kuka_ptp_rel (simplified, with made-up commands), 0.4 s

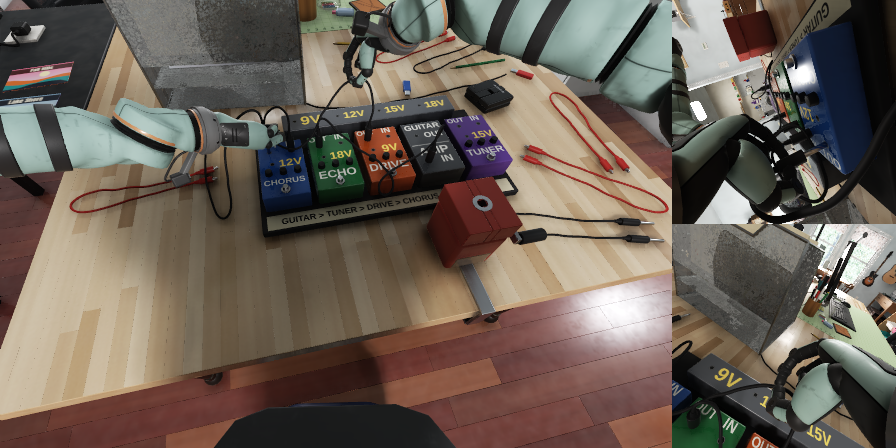R joints 102 45 -79 73 -111 56 -143, 688 -42 157, -5 34 -94, 99 16 0, 0, tips 16 31 91, 19 42 92, 5 38 53. L joints 94 68 -94 104 14 -3 11, 626 108 105, 84 -18 -52, 19 98 -2, 4, tips 15 -26 91, 16 -47 91, 6 -38 53. Torso joints 163. Base. Head -1 44. Camera 194 -1 472, 54 -2 -84, -2 -100 1

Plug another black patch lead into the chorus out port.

R: GRIP(0.4)
L: PTP_REL {A1 -1.25, A2 0.08, A3 0.80, A4 0.17, A5 -0.43, A6 -0.16, A7 -0.30}
L: GRIP(0.0)
